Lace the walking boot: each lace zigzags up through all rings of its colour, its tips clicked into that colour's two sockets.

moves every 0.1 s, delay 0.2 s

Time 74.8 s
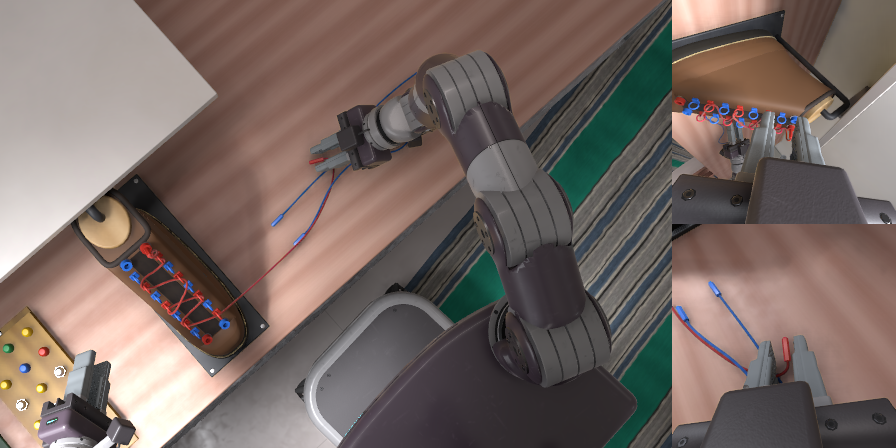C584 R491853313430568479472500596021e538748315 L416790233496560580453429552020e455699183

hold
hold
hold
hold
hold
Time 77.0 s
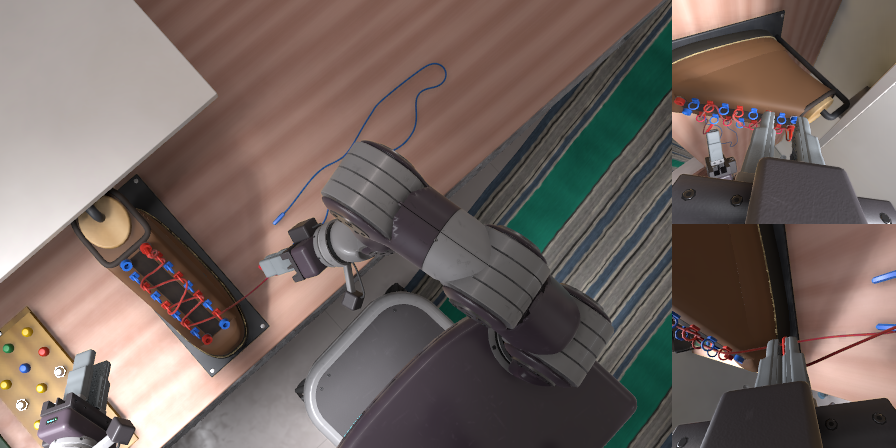C584 R470832262429568483557570543005e507725278 L416790233496560580453429552020e456699183

R481492463482518496500
R479493464482517496500
R478493465482517496500
R479496470483516496500
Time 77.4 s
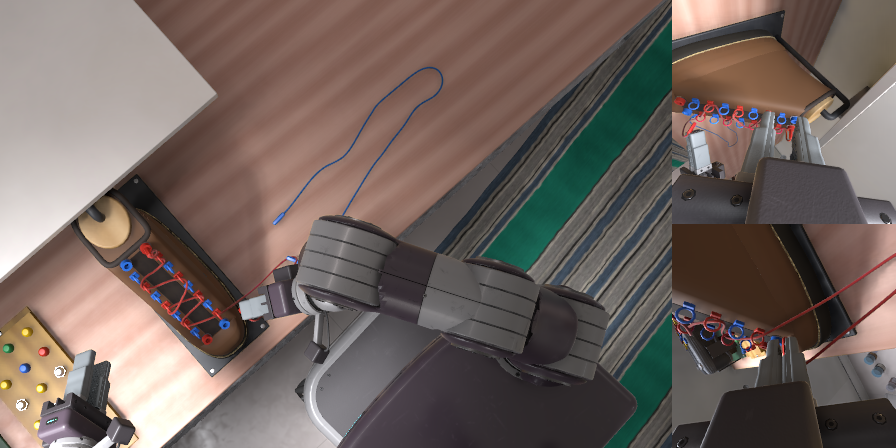C584 R464828248429568484567573511005e502722263 L416790233496560580453429552020e456699183

R480500478486513497500
R485506491489510498500
R490509501492507499500
R495507505496504499500
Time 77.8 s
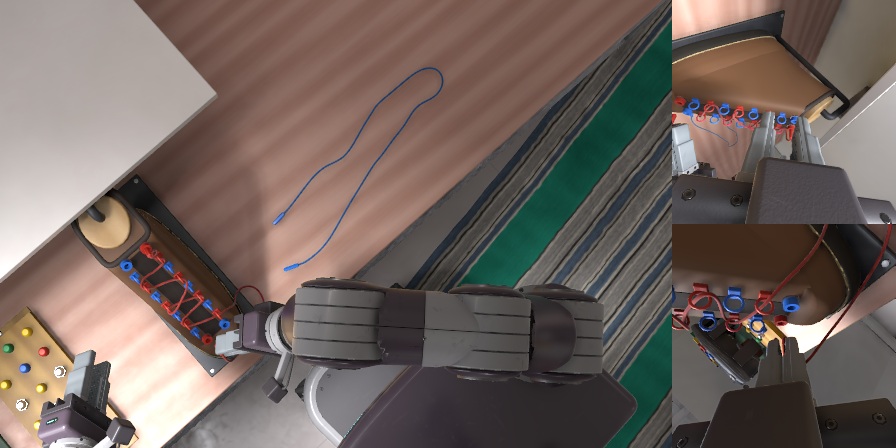C584 R454827235429568484570568477005e500720247 L416790233496560580453429552020e456699183

hold
hold
hold
hold
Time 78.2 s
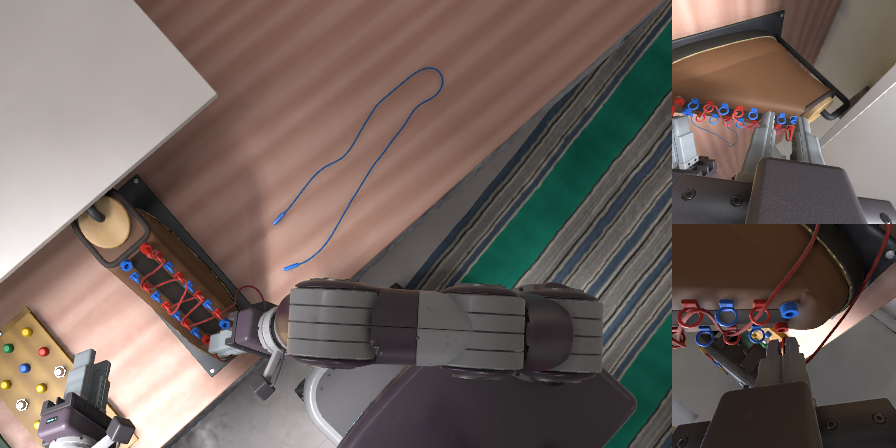C584 R453829236429569484570566472005e499721248 L416790233496560580453429552020e456699183

hold
hold
hold
R498504505
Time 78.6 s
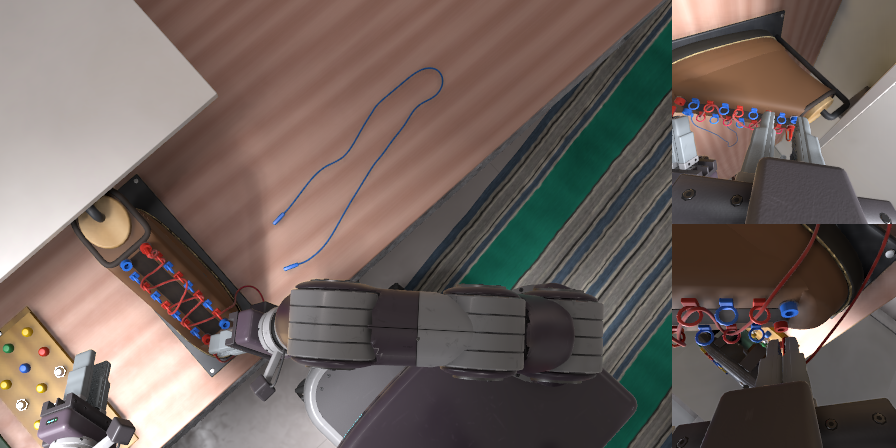C584 R453829236429569484570566472005e499721248 L416790233496560580453429552020e456699183

R496507507
R495508508
R495508507
R495508507
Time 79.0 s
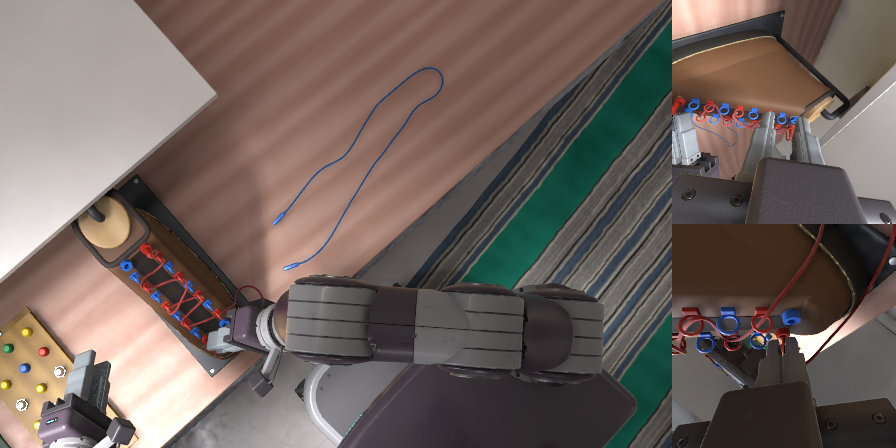C584 R452830237429568484570566473005e498723249 L416790233496560580453429552020e456699183

R494510508
R494510508
R493511510
R493512510
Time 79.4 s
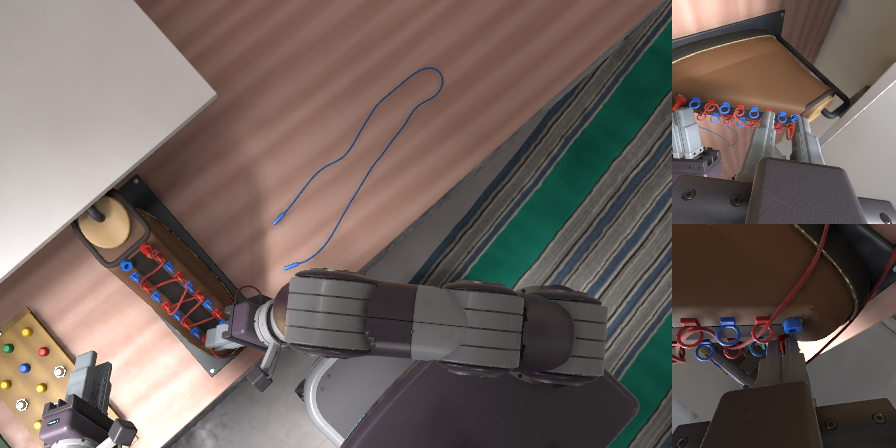C584 R451831238428567482569567473005e497725252 L417790232496560580453428552020e455699183

hold
hold
R493511510502503498500
R495508508
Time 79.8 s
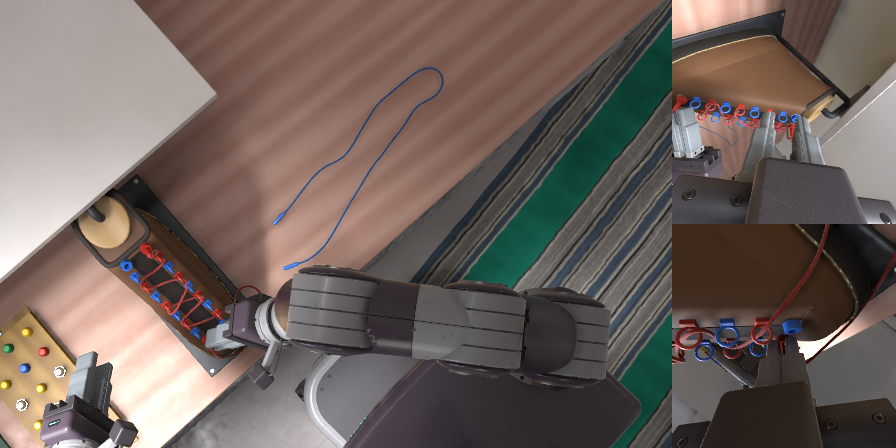C584 R451831238428567481569567473005e497725252 L417790232496560580453428552020e455699183

R499503504
R500501501
R500500501
hold
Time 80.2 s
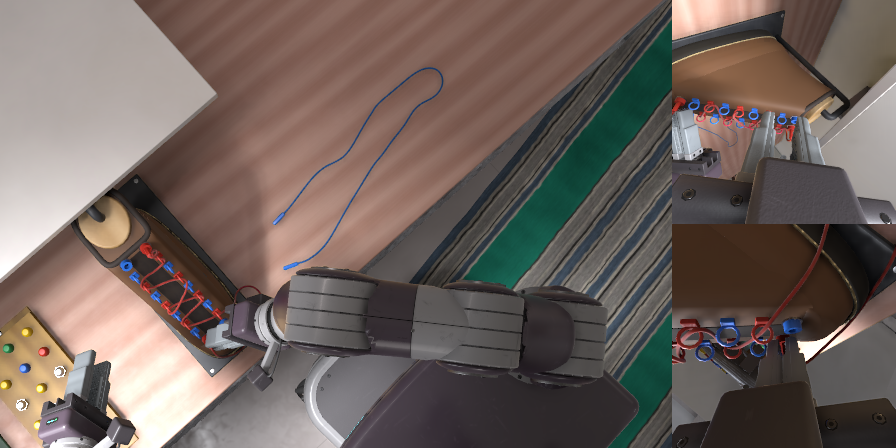C584 R451831238429568483570566473005e497725252 L416791233496560580453429552020e455700183

hold
hold
hold
hold
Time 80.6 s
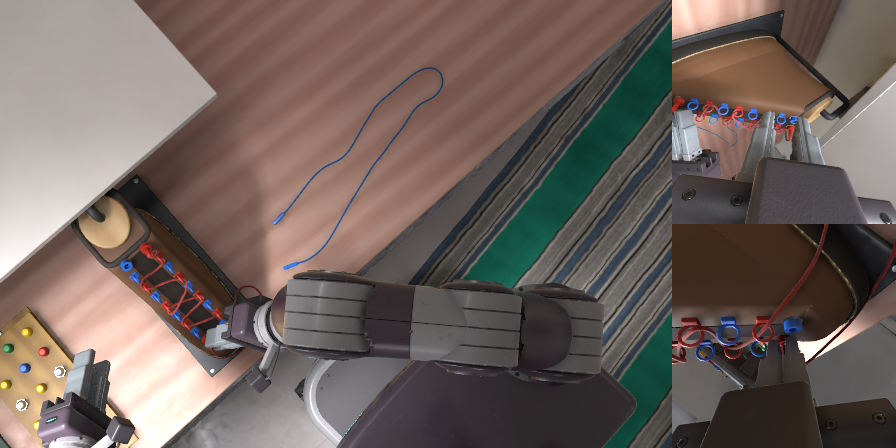C584 R451831238429569484570566472005e497724250 L416790233496560580453429552020e456699183

hold
hold
hold
hold
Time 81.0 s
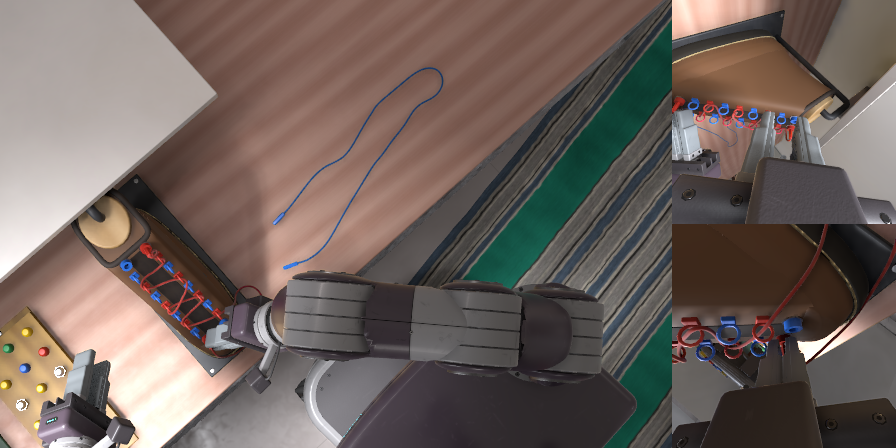C584 R451831238429569484570566472005e498724250 L416790233496560580453429552020e456699183

hold
hold
hold
hold
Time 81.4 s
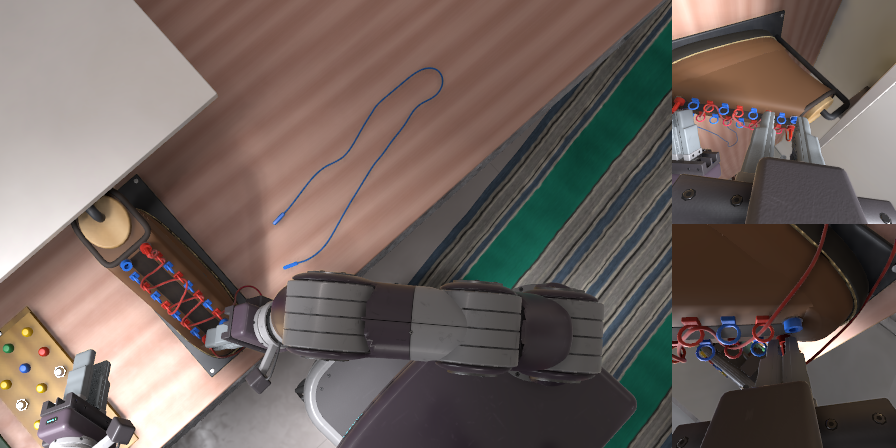C584 R451831238429569484570566472005e498724250 L416790233496560580453429552020e456699183

hold
hold
hold
hold
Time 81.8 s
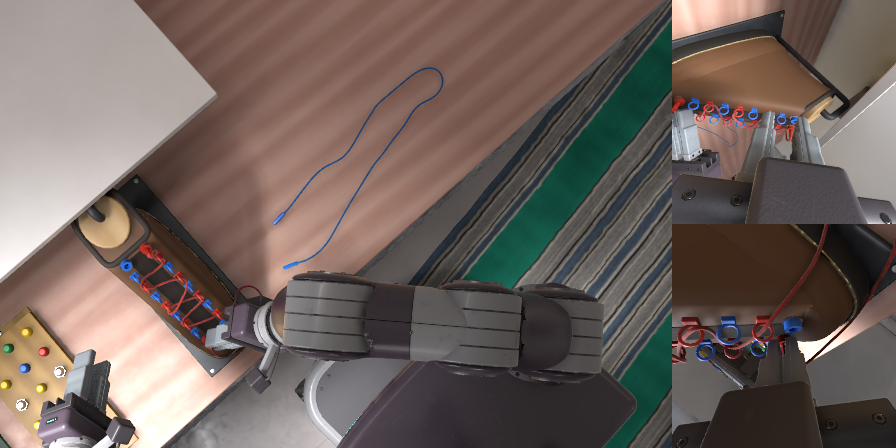C584 R451831238429569484570566472005e498724250 L416790233496560580453429552020e456699183

hold
hold
hold
hold
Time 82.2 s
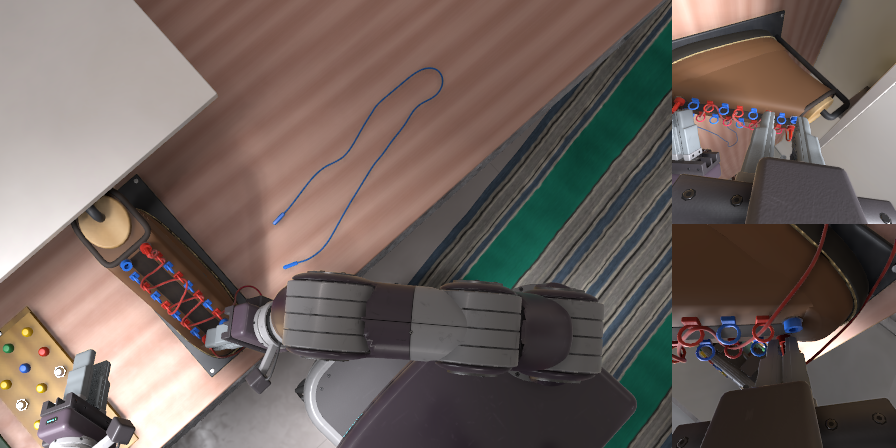C584 R451831238429569484570566472005e498724250 L416790233496560580453429552020e456699183

hold
hold
hold
hold
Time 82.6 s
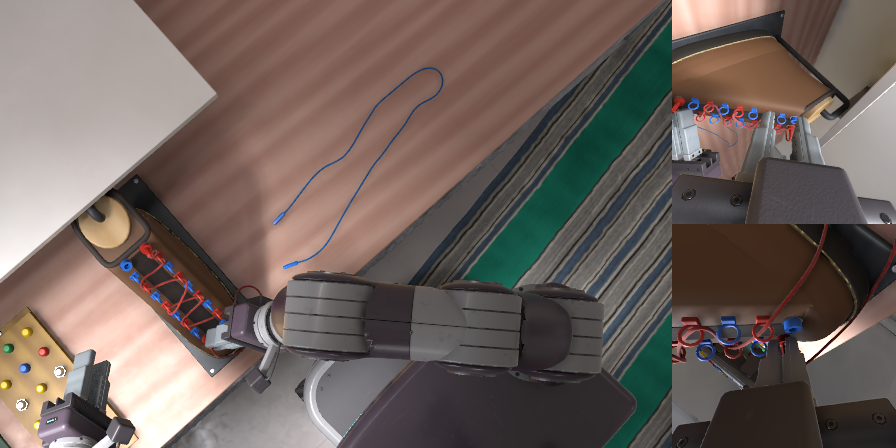C584 R451831238429569484570566472005e498724250 L416790233496560580453429552020e456699183

hold
hold
hold
hold
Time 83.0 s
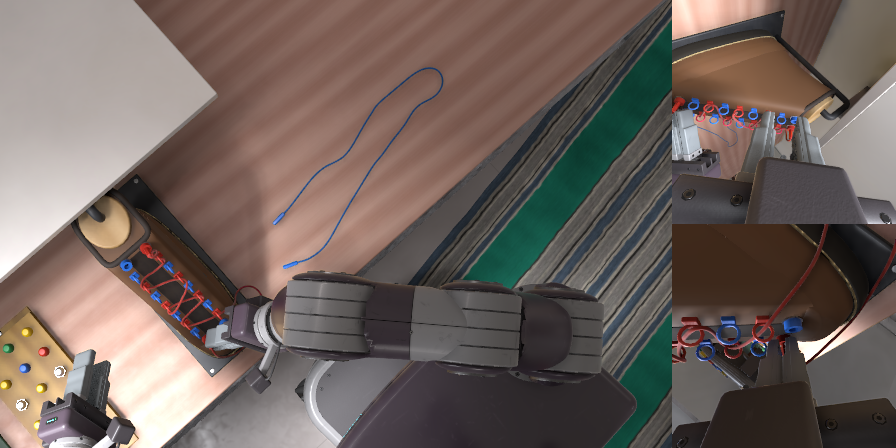C584 R451831238429569484570566472005e498724250 L416790233496560580453429552020e456699183

hold
hold
hold
hold
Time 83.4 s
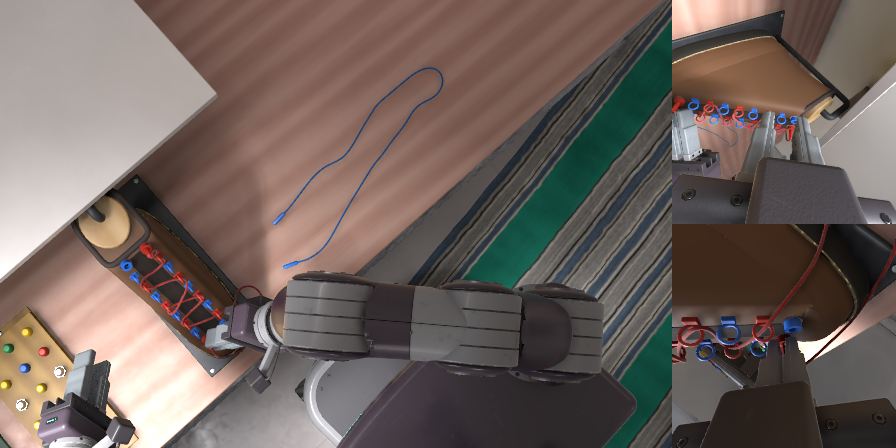C584 R451831238429569484570566472005e498724250 L416790233496560580453429552020e456699183

hold
hold
hold
hold
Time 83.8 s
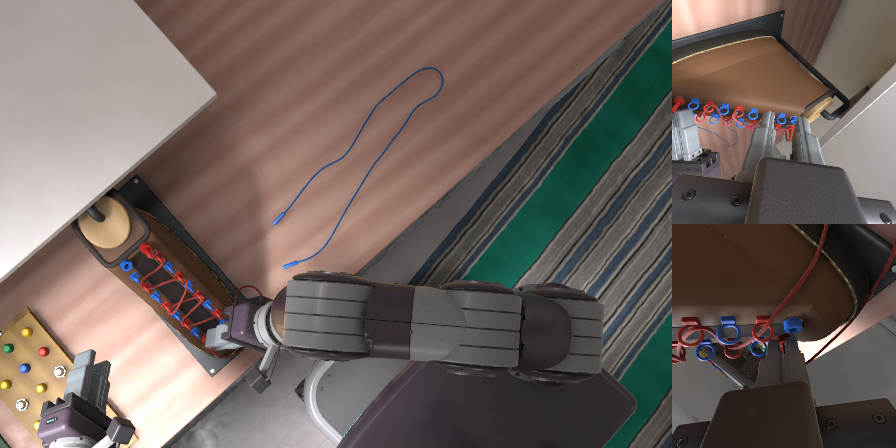C584 R451831238429569484570566472005e498724250 L416790233496560580453429552020e456699183

hold
hold
hold
hold
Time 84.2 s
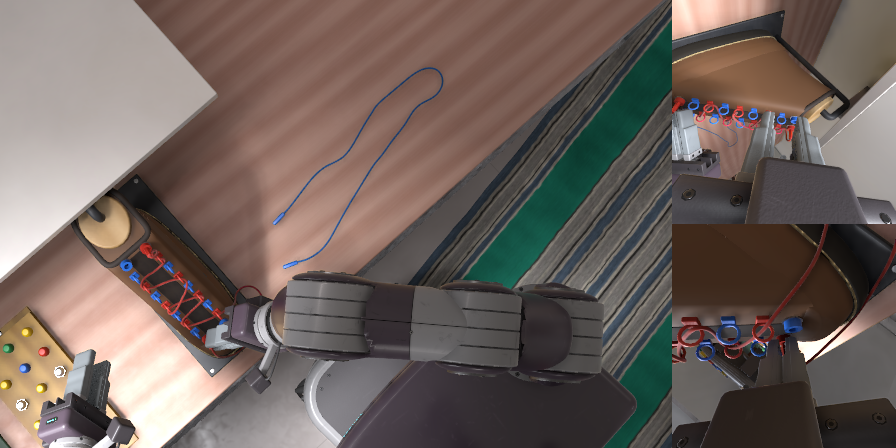C584 R451831238429569484570566472005e498724250 L416790233496560580453429552020e456699183

hold
hold
hold
hold
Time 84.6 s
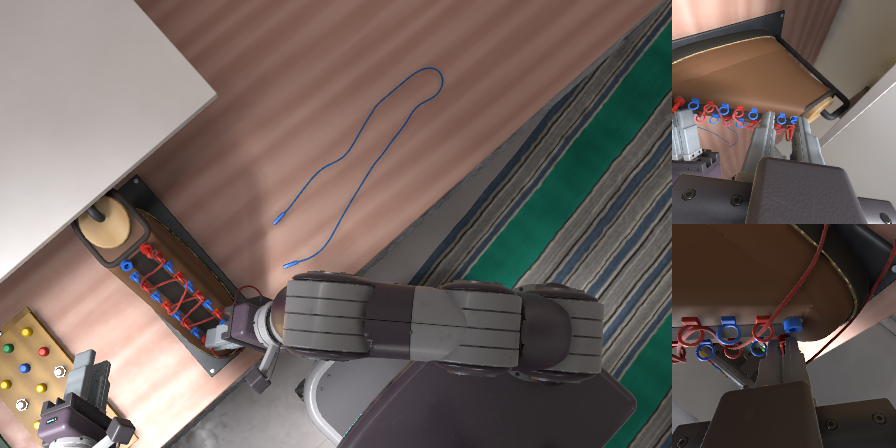C584 R451831238429569484570566472005e498724250 L416790233496560580453429552020e456699183

hold
hold
hold
hold
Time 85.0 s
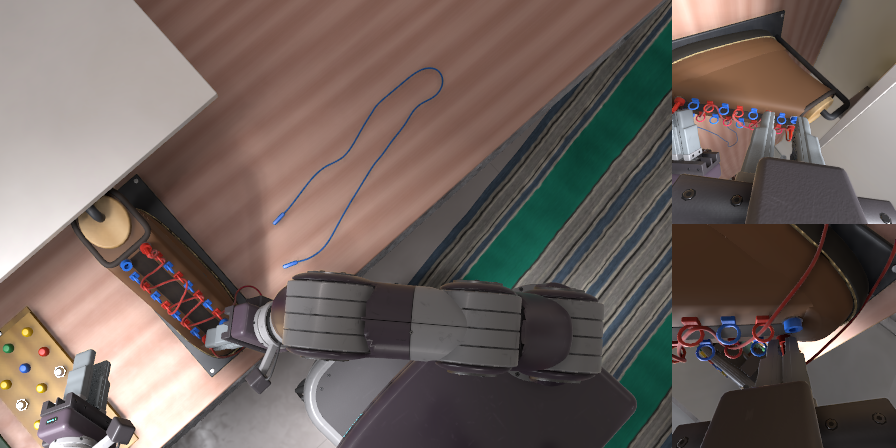C584 R451831238429569484570566472005e498724250 L416790233496560580453429552020e456699183

hold
hold
hold
hold
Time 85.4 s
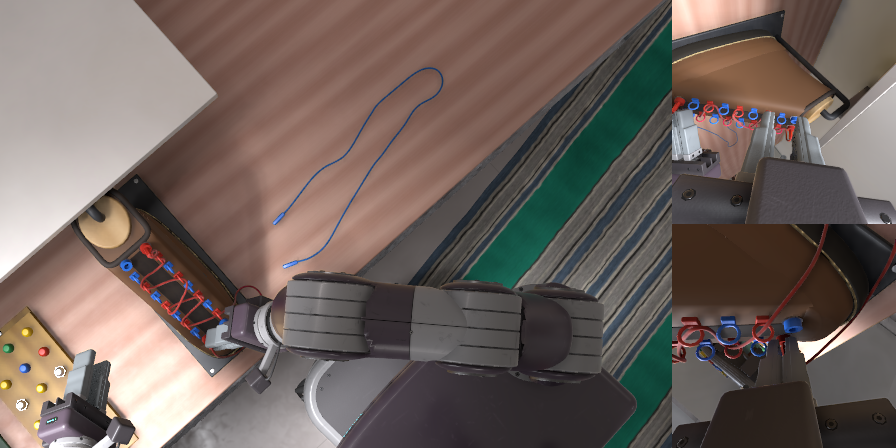C584 R451831238429569484570566472005e498724250 L416790233496560580453429552020e456699183

hold
hold
hold
hold
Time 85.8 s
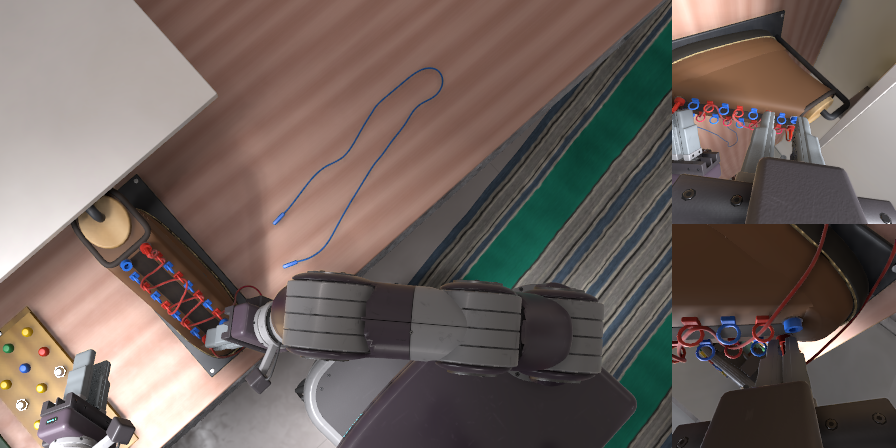C584 R451831238429569484570566472005e498724250 L416790233496560580453429552020e456699183

hold
hold
hold
hold
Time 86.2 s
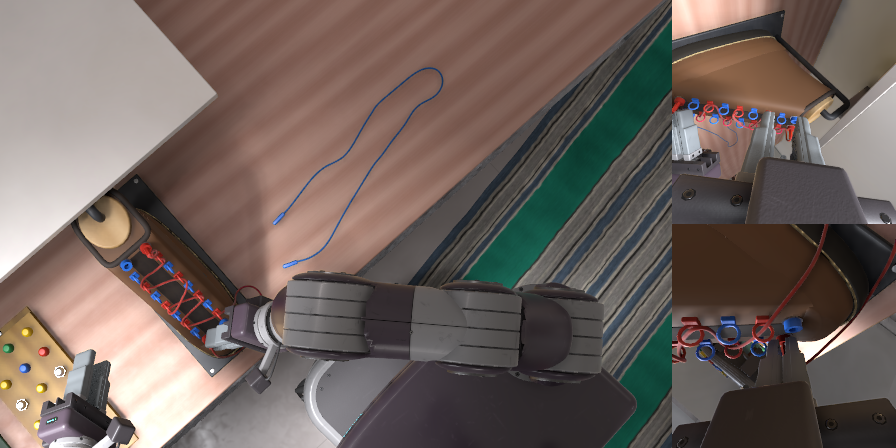C584 R451831238429569484570566472005e498724250 L416790233496560580453429552020e456699183

hold
hold
hold
hold
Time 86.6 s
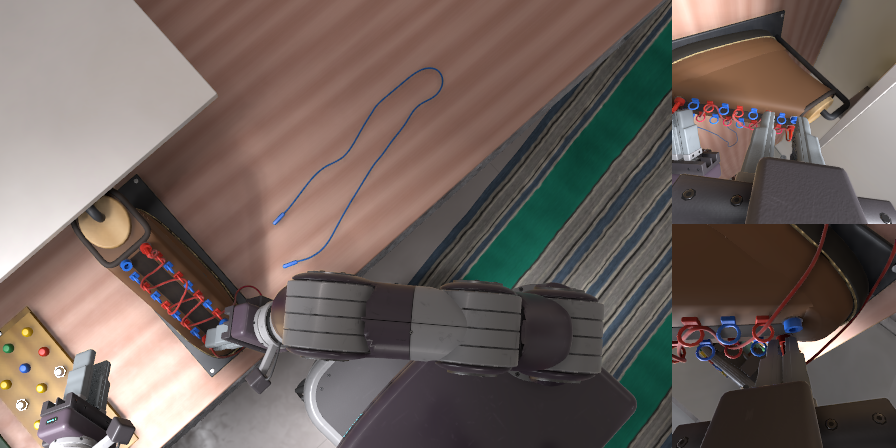C584 R451831238429569484570566472005e498724250 L416790233496560580453429552020e456699183

hold
hold
hold
R501501501500500501515
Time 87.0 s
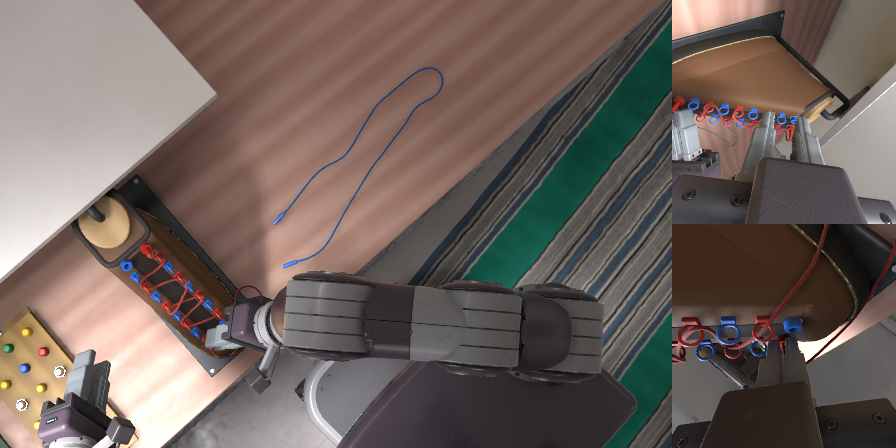C584 R451831238429569484570566472005e498724250 L416790233496560580453429552020e456699183

hold
hold
hold
R500501503500499500500
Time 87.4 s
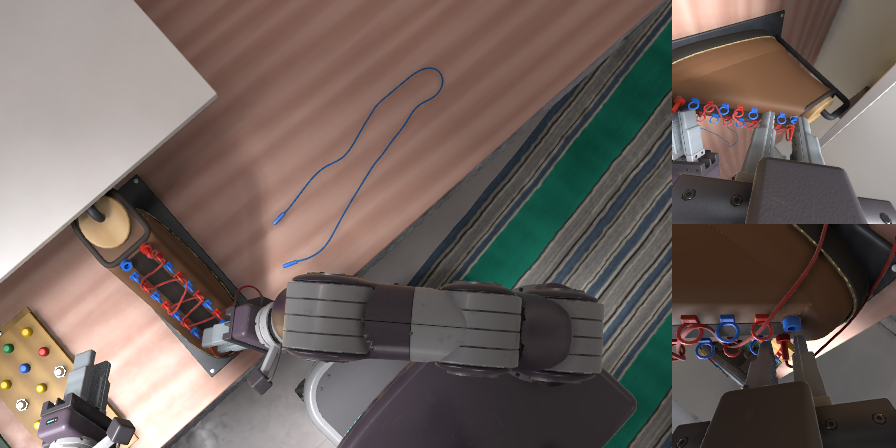C584 R452831238428568485569567473020e497724249 L416790233496560580453429552020e456699183

R502497502503496501500
R506493502507493502500
R510489502511489503500
R513487503513486504500
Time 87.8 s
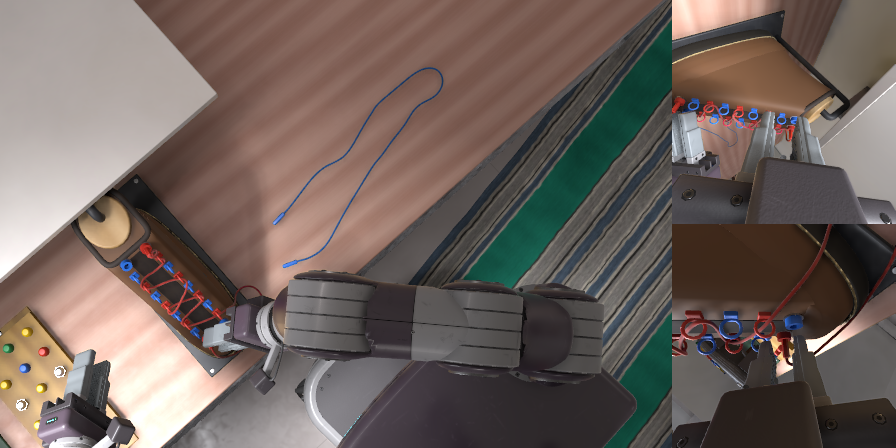C584 R453829238428568484569569480020e499722250 L416790233496560580453429552020e456699183

R515489507515484504500
R516493512516483505500
R515498515516482505500
R515503517517482505500
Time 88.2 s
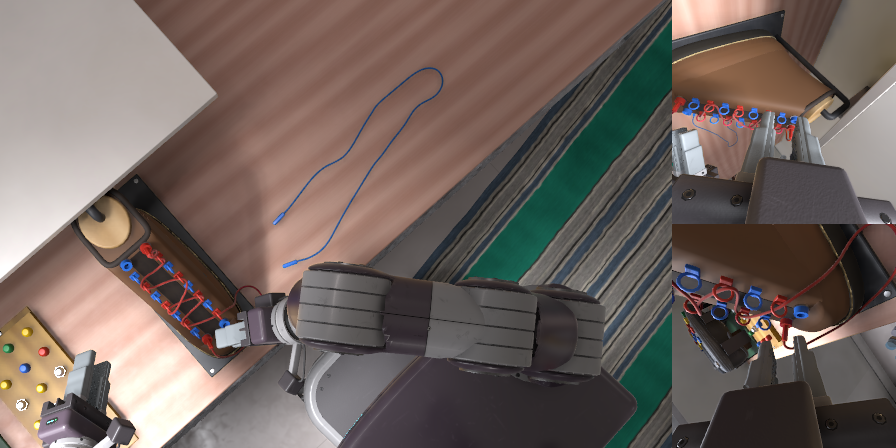C584 R458824239428567482567574507020e501718252 L416790233496560580453429552020e456699183

R513505519517483505500
R512507519516483505500
R512508518516483505500
R511509518517482505500
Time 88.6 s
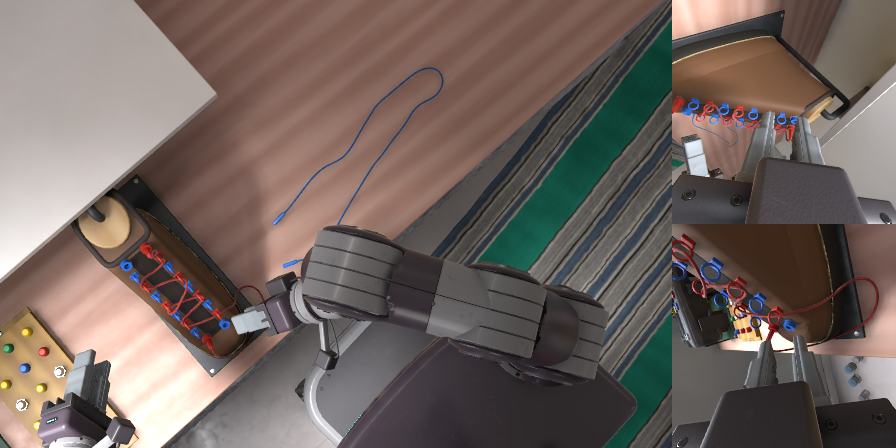C584 R465825247428566479552572546020e504719263 L416790233496560580453429552020e456699183

R511510518517482505500
R512510519517483505500
R512509518516483505500
R511510518516483505500
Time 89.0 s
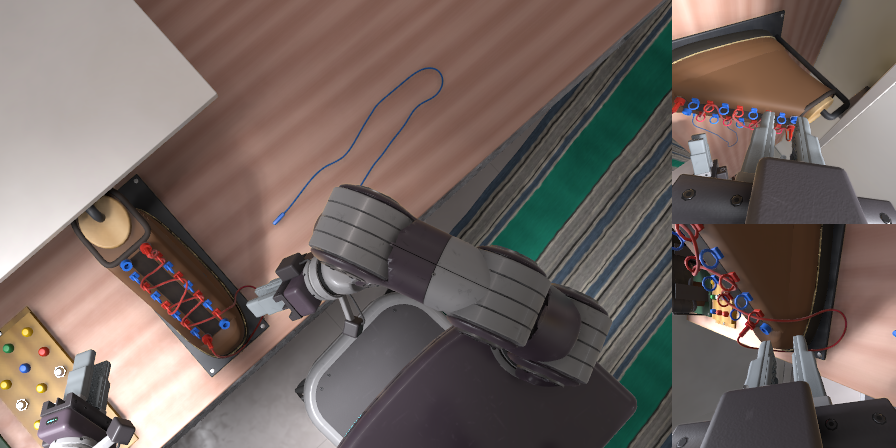C584 R469828253428565477533562571020e506722271 L416790233496560580453429552020e456699183

R511511518517483505500
R512511517517483504500e504504514 Le500500495
R512510517517483504500
R512511517517483505500
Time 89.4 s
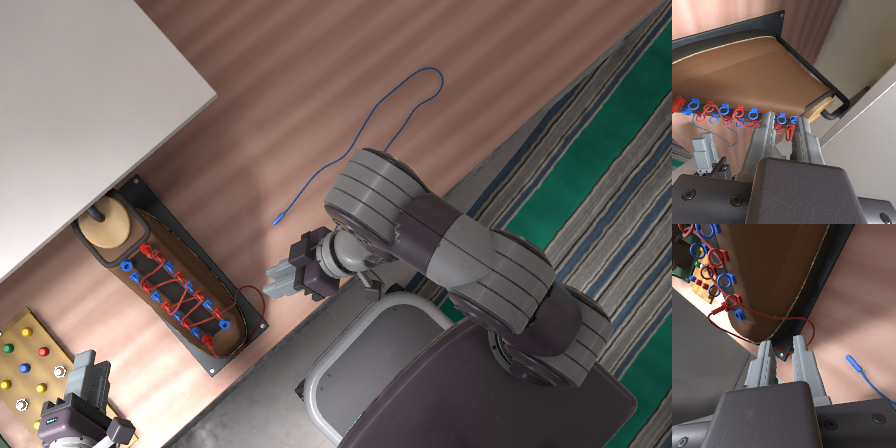C584 R475832261429566474505541591020e510727283 L416790233496560580453429552020e456699183

R512512517516483505500
R512511517516483505500
R511510515515485504500
R509509513512488503500
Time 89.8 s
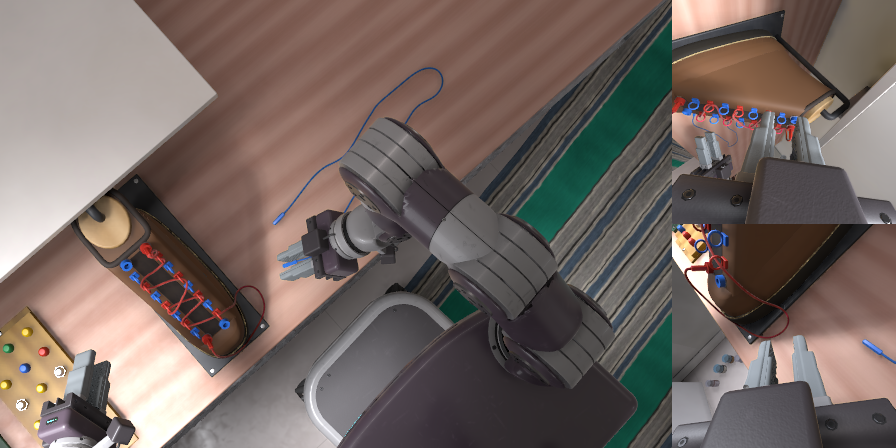C584 R480836268431567473478516596020e516730292 L416790233496560580453429552020e456699183

R507508510509491502500
R505506508507493502500
R503503505
R501502503501499500500
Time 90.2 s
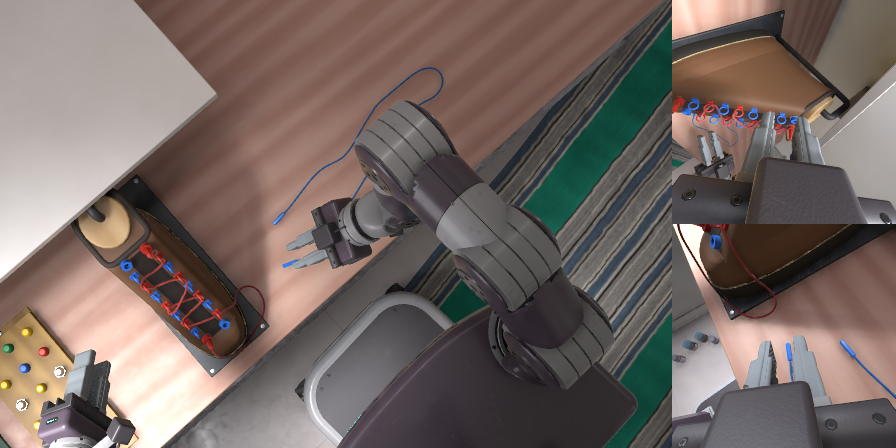C584 R483839271432568472464502593020e518732295 L416790233496560580453429552020e456699183

hold
hold
R499510500500502500500
R498519498500503500500
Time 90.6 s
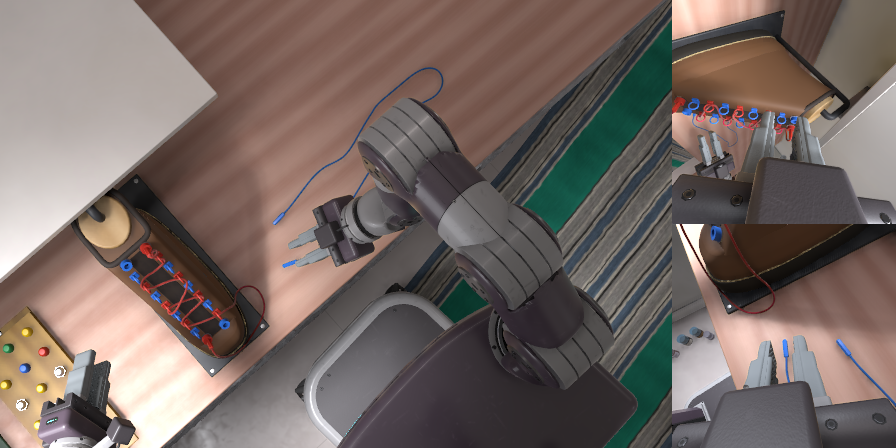C584 R484839272433568473462500593020e519732296 L416790233496560580453429552020e456699183

R498522498499503500500
R498520499499503500500
R499513500500502500500
hold
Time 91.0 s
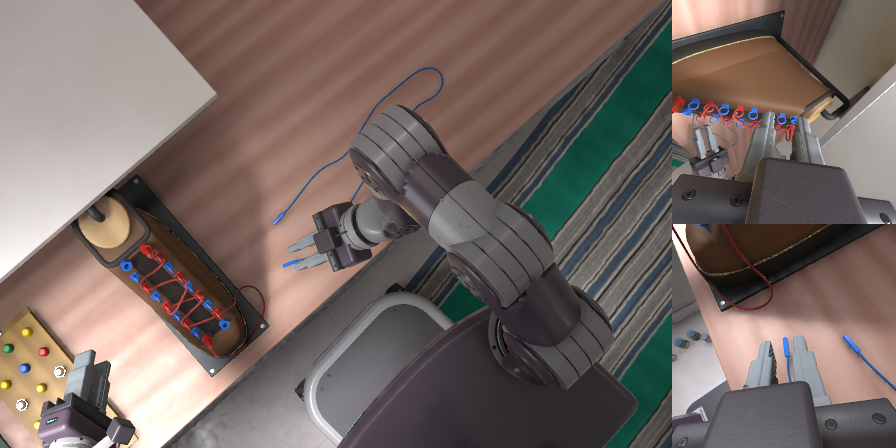C584 R483847271431568475466500594020e516741296 L416790233496560580453429552020e456699183

hold
hold
hold
R496511500500501500500
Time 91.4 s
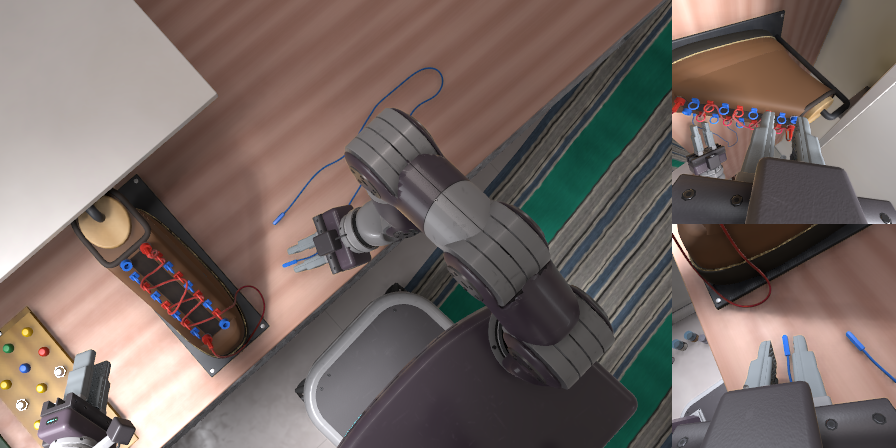C584 R483848270431568476467500594020e516742295 L416790233496560580453429552020e456699183

R493519499
R495517500
R498509502
R500504502
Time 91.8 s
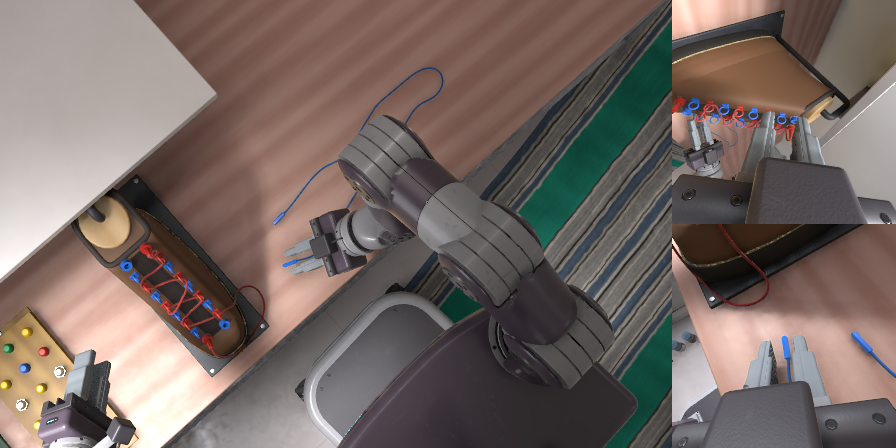C584 R481853270431568476467500594020e514746294 L416790233496560580453429552020e456699183

hold
R500502501
hold
hold
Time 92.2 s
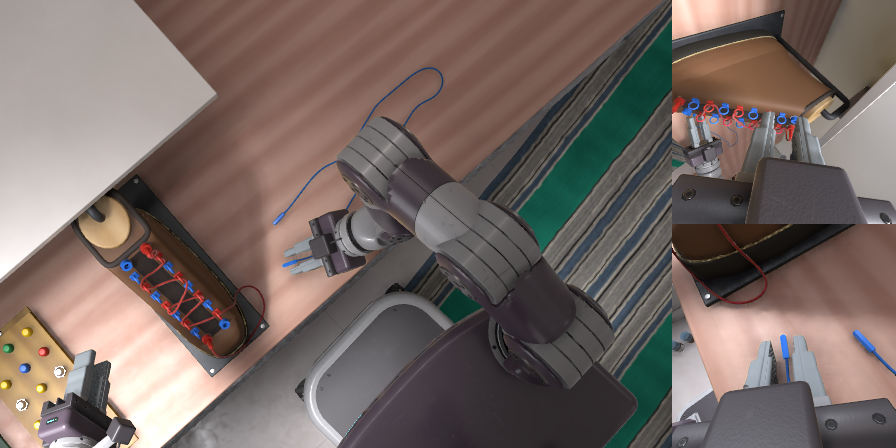C584 R481854270431568476467500595020e513748294 L416790233496560580453429552020e456699183

hold
R497502501
R496502501
R496503501
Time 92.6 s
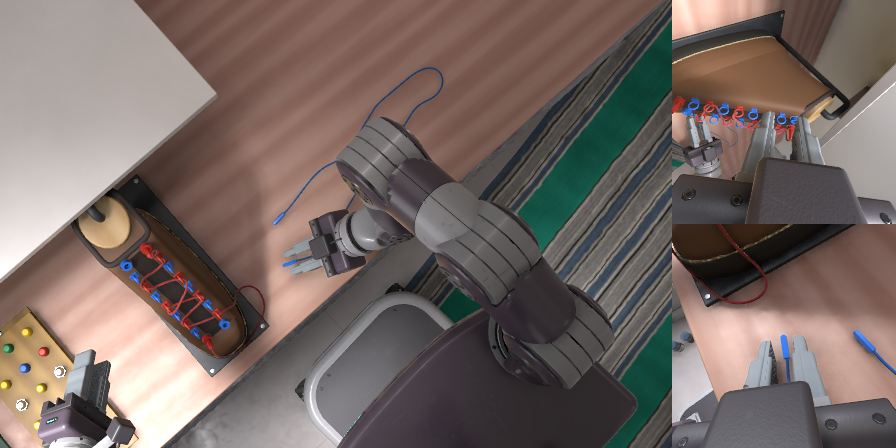C584 R481854270431569476467500595020e513748294 L416790233496560580453429552020e456699183

hold
hold
R499504501499501500480
hold
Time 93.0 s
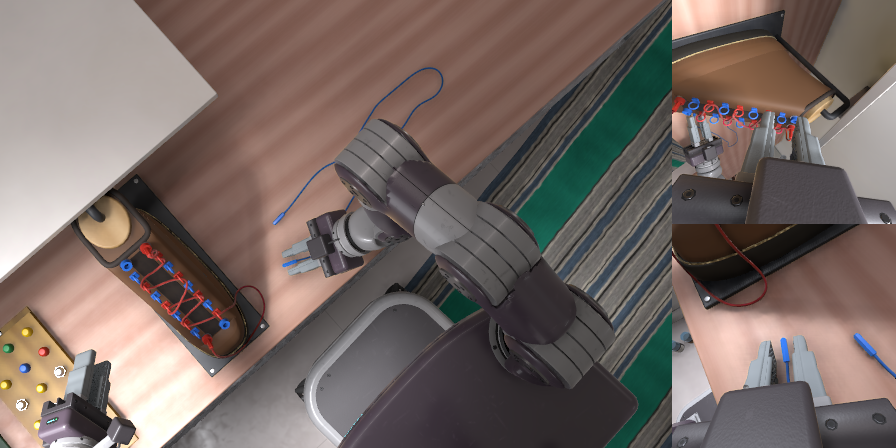C584 R480854270431569476467500595020e513748294 L416790233496560580453429552020e456699183

R499504501500500500500
hold
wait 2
R499493501503498502500 L507510503499498501495
R498482499507496504500 L515520503498496503500
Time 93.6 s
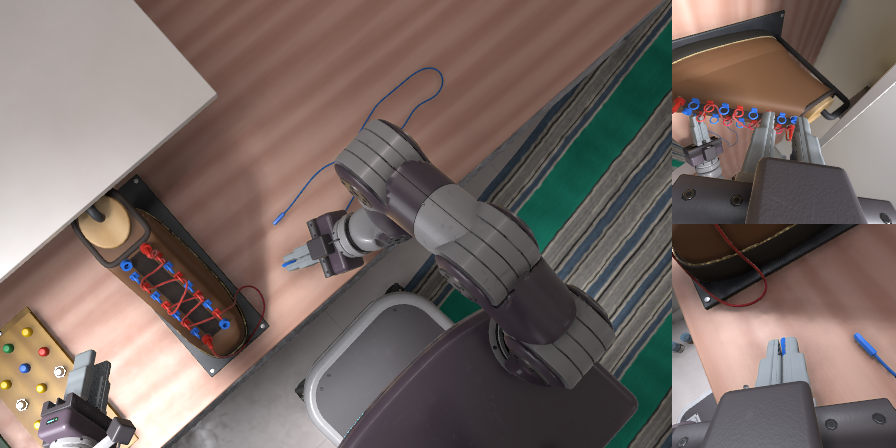C584 R480854269431568477468500595005e513748294 L416790233496560580453429552020e456699183

R495471495511494507500 L523528503496495505500
R491465488514492509500 L529535502495493505500
R484464481515491509500 L533539503494492506500
R478467476516491510500 L534541503494492506500
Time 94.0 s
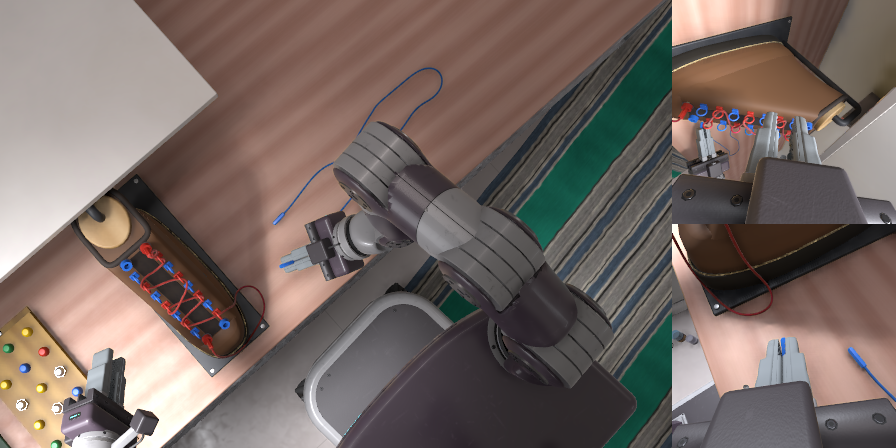C584 R479846268428567480463489592005e512741291 L422797233490562578453428552015e457701184

R475470473516490510500 L530537502494493505500
R474471472516490510500 L525532501495494505500
R472473472516491511500 L519525501496496504500
R472476472516491511500 L514518501497497503500
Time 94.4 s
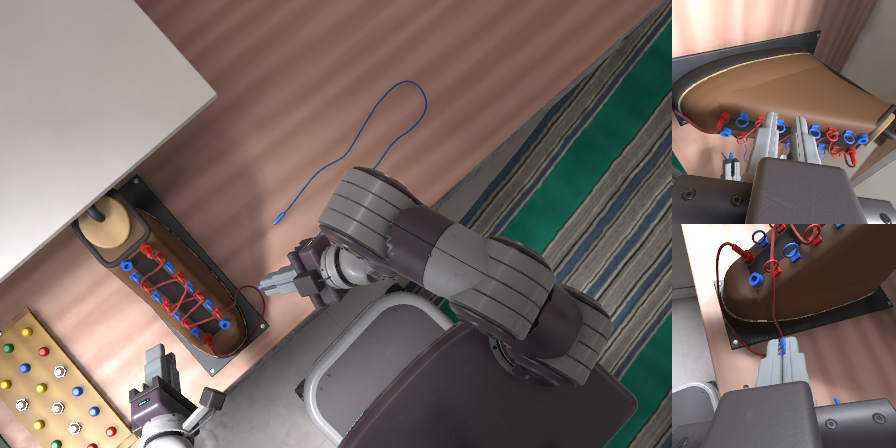C584 R470830256421560485454459579005e507727270 L437815234476567570453429552015e460711193

R473484476514492509500 L507509502498498501500
R474491481512493507500 L502504502
R478499488509495506500
R484505494506496504500
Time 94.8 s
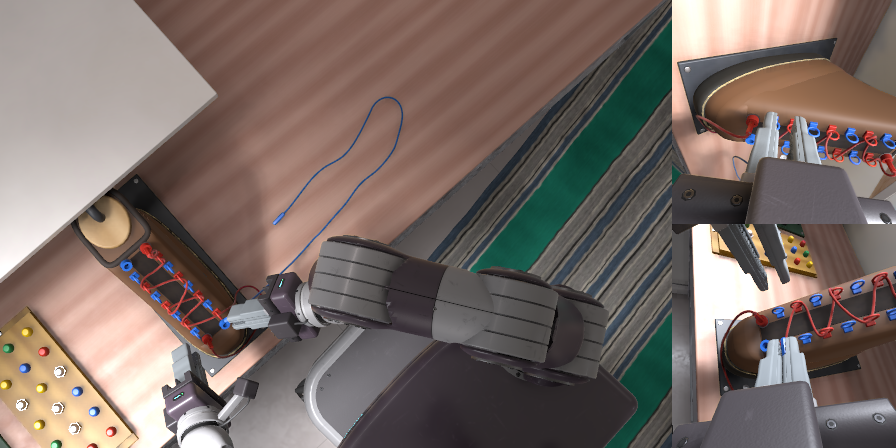C584 R459821246416552487452438563005e505724257 L442821234471568567454429553015e462714196

R492505498503498502500
hold
hold
hold
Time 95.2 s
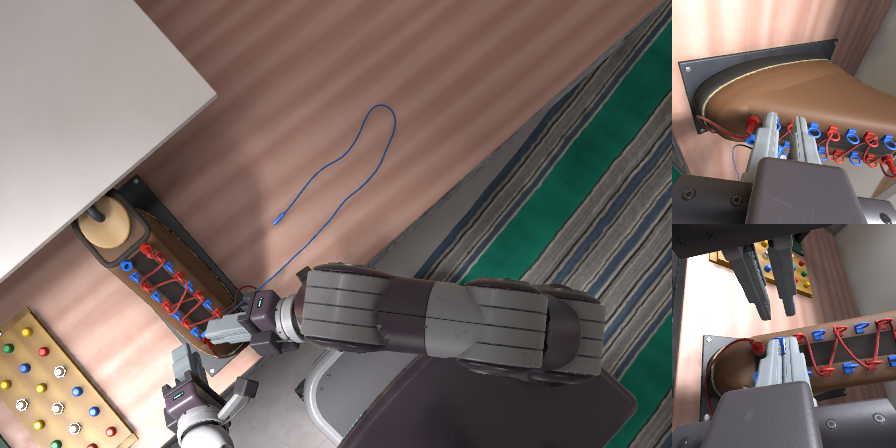C584 R452821241413548487453429553005e502726252 L442821234471569567454429553015e462714196

R499511505 L500509505
R497519507 L500516508
R495517507 L499516510
R494511505499500500500 L498512510
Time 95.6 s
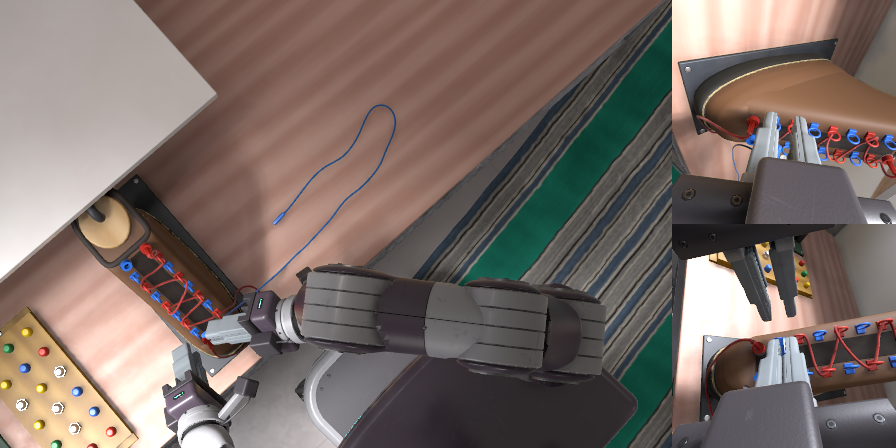C584 R452823241413548487453429553005e502727252 L442822235471568567454429553015e461715197

R493506501497497503500 L499508508
R493504499495493505500 L500505507
R493502498494490507500 L500504506
R494501497494490507500 L500503505
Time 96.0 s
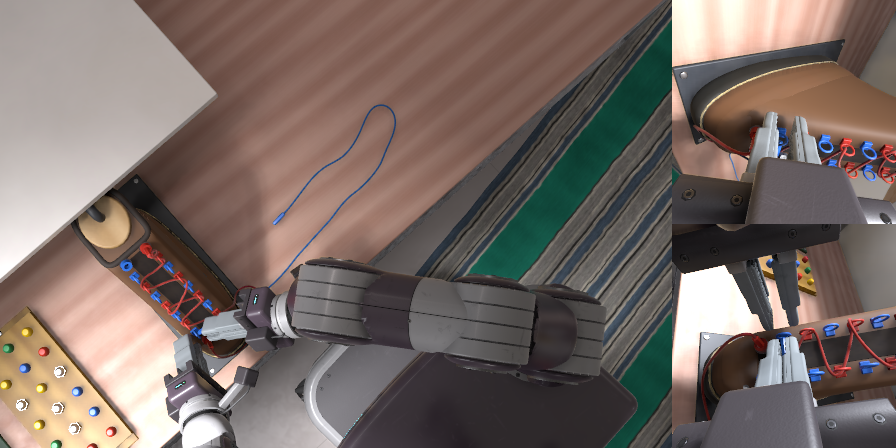C584 R449827242412545483453430554005e499735256 L441827238471568567454429553015e459720201

R496501498496494505500
R498501500498498502500
hold
hold
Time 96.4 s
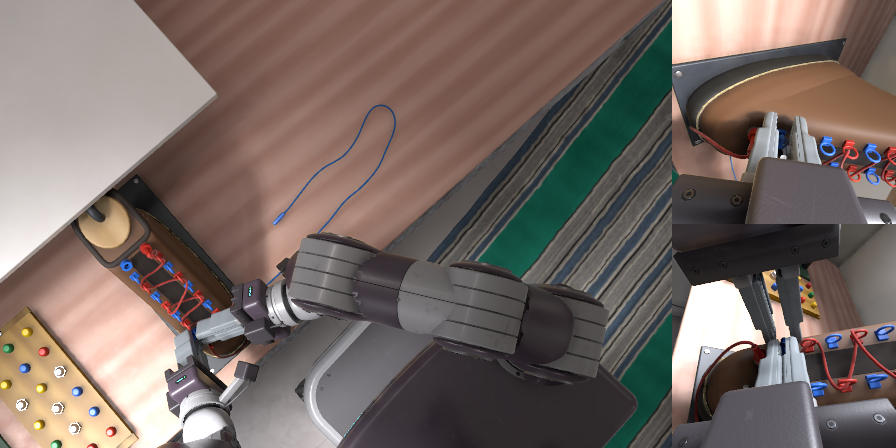C584 R447827241412536470453430553005e499739261 L441828239471568567453429553015e459721202

hold
hold
hold
L500502502500500500484
hold
